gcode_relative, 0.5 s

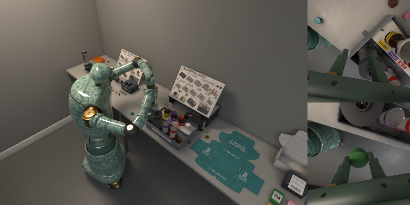R 478 -122 1020, -1 -1 -100, 97 -25 -1, 38. L 487 66 1033, 1 -1 -100, 97 -24 1, 46. Base. Camera 492 -1103 2008, 1 76 -65, 100 -1 0

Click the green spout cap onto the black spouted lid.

T1 G91 G1 X47.6 Y79.6 Z1.9 A-0.2 B0.0 C0.5 S1.2
T2 G91 G1 X-56.1 Y116.0 Z0.3 A0.2 B0.0 C0.8 S45.6
